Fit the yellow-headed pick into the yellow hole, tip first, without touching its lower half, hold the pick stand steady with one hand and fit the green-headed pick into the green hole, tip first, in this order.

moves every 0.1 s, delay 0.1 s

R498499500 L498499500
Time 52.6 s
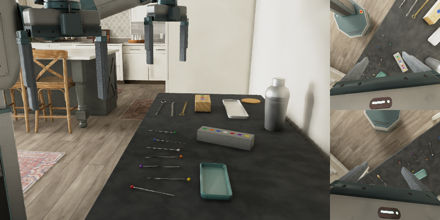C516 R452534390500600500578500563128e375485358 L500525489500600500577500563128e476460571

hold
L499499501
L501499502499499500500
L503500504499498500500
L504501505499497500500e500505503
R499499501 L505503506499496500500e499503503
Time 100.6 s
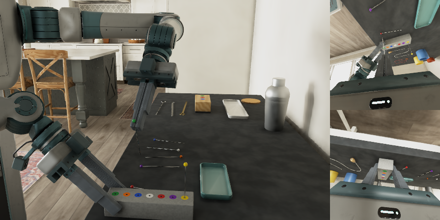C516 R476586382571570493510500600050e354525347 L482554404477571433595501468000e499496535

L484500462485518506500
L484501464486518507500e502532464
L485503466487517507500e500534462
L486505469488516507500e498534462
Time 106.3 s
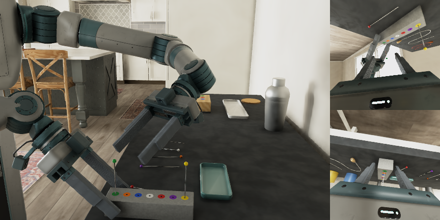C516 R476586382570571493510500599074e354525347 L480562390440553440571500429074e499516513

R481491502 L501483501512516486500e502470459
R472486502 L501483501511516485500
R464480501e476488484 L502483501511516484500
R459473499 L502484500510516483500
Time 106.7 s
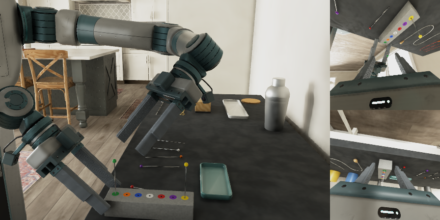C516 R470583382570571493510500599074e351524345 L480556390440569460556500417074e500506502

R456464496 L503487499509516483500
R455459493 L504491498508516483500
R458458491 L506496496508516483500
R464461491e470471484 L507500494507516482500
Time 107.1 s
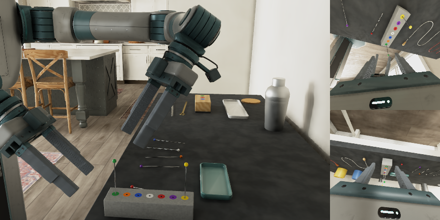C516 R456571381571570493510500599074e340518338 L482553389449583478540500408074e499497489

R472470493 L507503492506516482500
R481478495 L508504492505517481500
R489488497 L509504491504516481500
R495494499 L509505491503516481500
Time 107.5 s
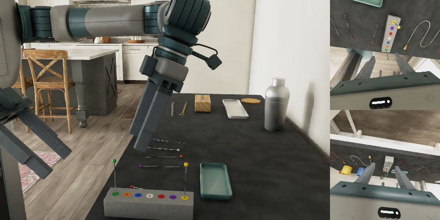C516 R447561378571571493510500599074e331510334 L485554387465593493521500402074e496491477

L509504490502516481500
L509504490501516481500
L509503490500515483500e491490482
L507502491499513485500e492489484
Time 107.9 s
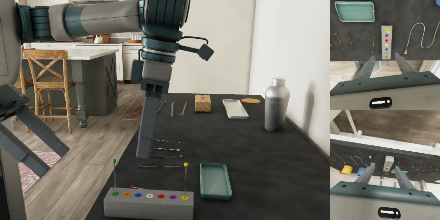C516 R446561378570571493510500599074e330509333 L488556384483599500505501400074e492487469

L506501493499510488500e494493489
L503501496500507492500
L502499498
L501499500500501498500
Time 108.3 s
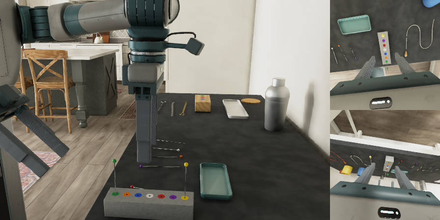C516 R446561378570571493510500599074e330509333 L491557381498600501491501400074e491484466

hold
L499499501
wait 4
L499500501
hold
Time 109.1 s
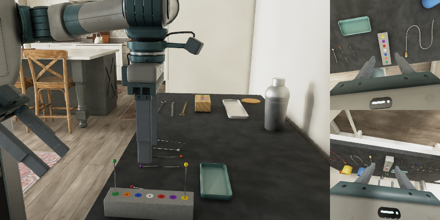C516 R446561378570571493510500599074e330509333 L491557381500600501490501400074e490484466

hold
hold
L499505501
L499514501
L499528502
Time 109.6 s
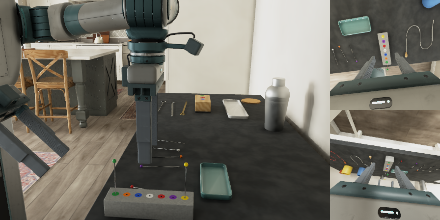C516 R446561378570571493510500599074e330509333 L491557381500600501490501400074e490484466

L499540502
L500549502e499527495
L500551501e498526495
L499546501
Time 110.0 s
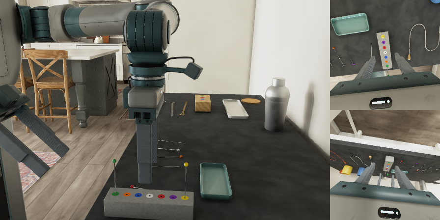C516 R446561378570571493510500599074e330509333 L491567381499600501490501400074e491491465

L499539501
L498527501
L498518501
L499508500
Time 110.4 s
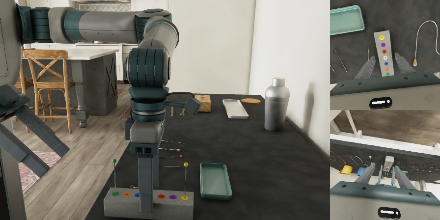C516 R446561378570571493510500599074e330509333 L491584381499600501490501400074e490498464

hold
L499500500
hold
hold
L499499501500500500460
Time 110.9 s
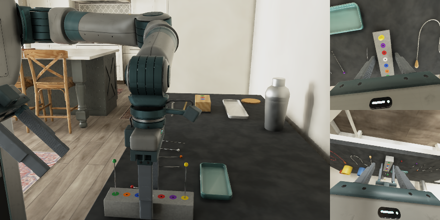C516 R446561378570571493510500599074e330509333 L491586381500600501490501400074e490500464

L499499501500500500460
L499499501500500500460
L499499501500500500490
L499499501499500500490
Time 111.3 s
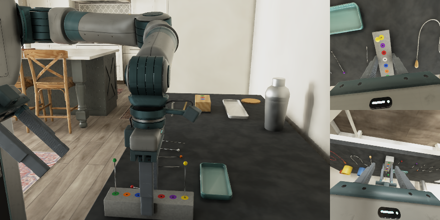C516 R446561378570571493510500599074e330509333 L491586381500600501490501400050e490500464

L499499501499500500490
hold
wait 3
L499495501
L500490502
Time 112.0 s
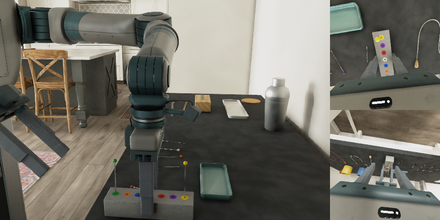C516 R446561378570571493510500599074e330509333 L491586381500600500490500400050e490500464

L502482505500501500500
L505473510
L511469520500503500500
L518468531500504499500e512484528
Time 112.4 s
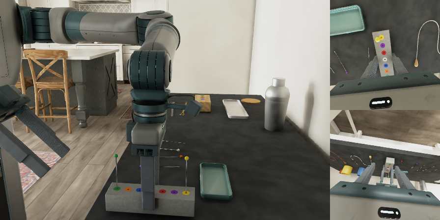C516 R446561378570571493510500600074e330509333 L492583382499600500489500401050e491498466

L525474542500505500500e515487538
L530481551500506500500e516490545
L534488556500507500500e515494549
L535493557500507500500e513496551
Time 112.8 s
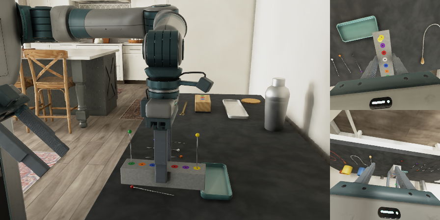C516 R446561378570571493510500600074e330509333 L500575395500600500484500401050e496493479

L534495557500507500500e511501550
L534495557500507500500e508501549
L533496558500507500500e506501548
L534497558500506500500e504502546
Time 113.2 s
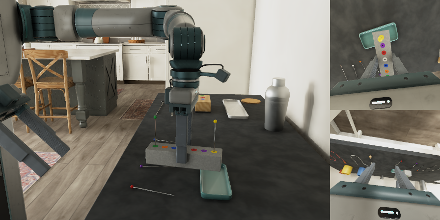C516 R446561378570571493510500600074e330508333 L512574414500600500475500403050e500492498

R498498500 L534495557500506500500e502501544
L534495557500507500500e500500543
L534496557500507499500e499500540
L534496557500507499500e497501540
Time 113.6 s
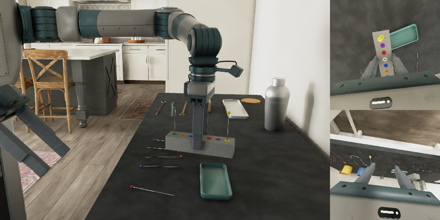C516 R446561378570571493510500600074e330509333 L522574432499600500469500405050e501493515

L534496558500507499500e496502538
L533496558501507500500e495503535
L533498556501506500500e495502529
L531501553500506500500e495502526
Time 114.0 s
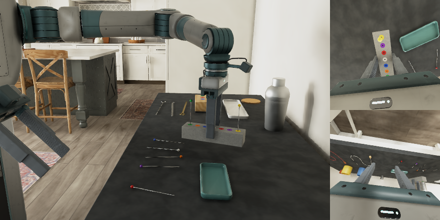C516 R446561378570571493510500600074e330509333 L536574454500600500459500409050e500493530

L528507547500505499500
L523511540500505499500
L516515530
L511515521500502500500
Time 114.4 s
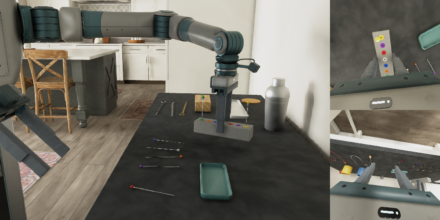C516 R446561378570571493510500600074e330509333 L546577470499600500453500412050e498494539

L505512511
L501507505
hold
hold
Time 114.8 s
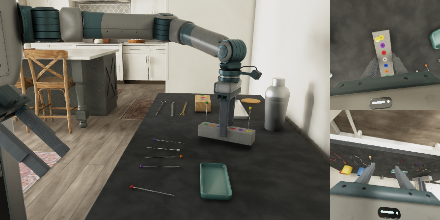C516 R446561378570571493510500599074e330509333 L549582476499600500452500412050e497497541

hold
hold
L499496500
L499498500
L499501500
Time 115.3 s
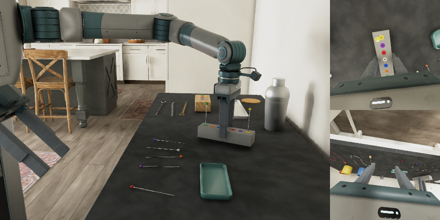C516 R446561378570571493510500599074e330509333 L549583476499600500452500412050e497497541

L498503500
L498505500
L498503500
L498501501
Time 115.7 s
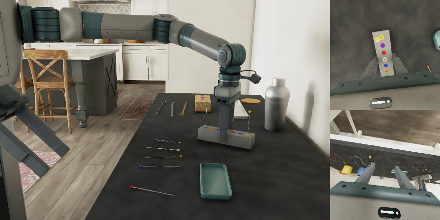C516 R446561378570571493510500599074e330509333 L549586476499600500452500412050e497498541

hold
hold
L498500500500500500524
hold
hold
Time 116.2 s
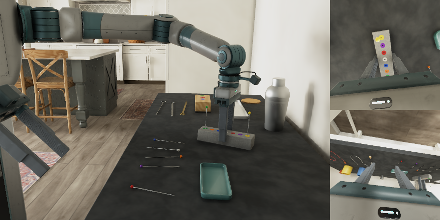C516 R446561378570571493510500599074e330509333 L549586476499600500452500412067e497498540

hold
hold
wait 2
L499495501
L499490501
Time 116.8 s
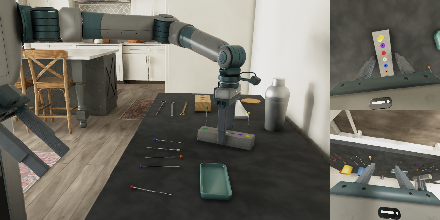C516 R446561378570571493510500599074e330509333 L549587476499600500452500412074e497498540

L499480500
L498471500
L498460500
L498451500e499485501
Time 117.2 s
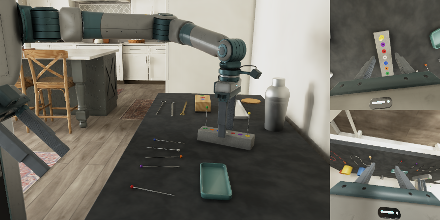C516 R446561378570571493510500600074e330509333 L549580476499600500452500412074e497497541

L499445500e500483499
L499442500e500481498
L499445500
L498450500
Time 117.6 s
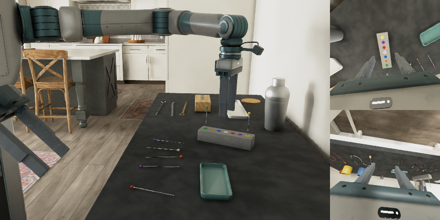C516 R446561378570571493510500599074e330509333 L549562476500600500452500412074e497491543

L498461500
L498473500
L499485501
hold
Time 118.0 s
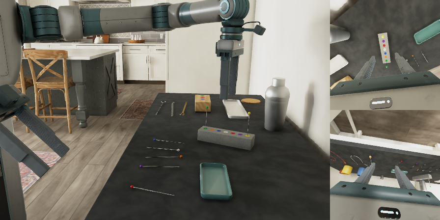C516 R446561378570571493510500599074e330509333 L549550476499600500452500412074e496487543

hold
L498498500
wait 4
L498498499
hold
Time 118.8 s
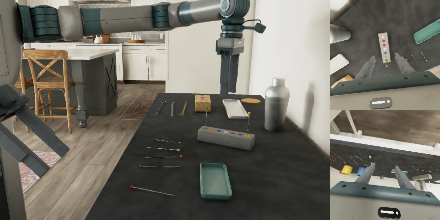C516 R446561378570571493510500600074e330509333 L549549476499600500452500412074e496487542

hold
hold
hold
hold
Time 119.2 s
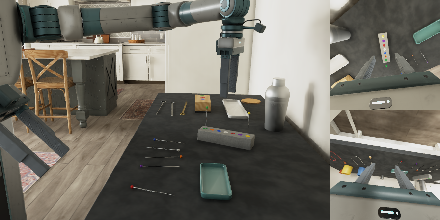C516 R446561378570571493510500599074e330509333 L549549475499600500452500412074e496487542

hold
hold
hold
hold
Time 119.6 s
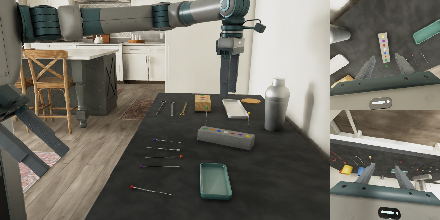C516 R446561378570571493510500599074e330509333 L549549475499600500452500412074e496487542

done
